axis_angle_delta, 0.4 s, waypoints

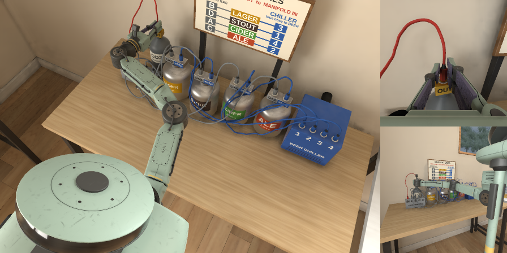R 954 373 1061, 99 -13 -1, -13 -99 0, 15. Base. Camera 65 -249 1950, 47 23 -85, 46 -89 1

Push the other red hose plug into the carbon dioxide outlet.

position: 0.1 0.0 -2.2; rotation: 0.02 1.00 -0.02 2.7; gripper: 0.0
base: 0.0 0.0 0.0
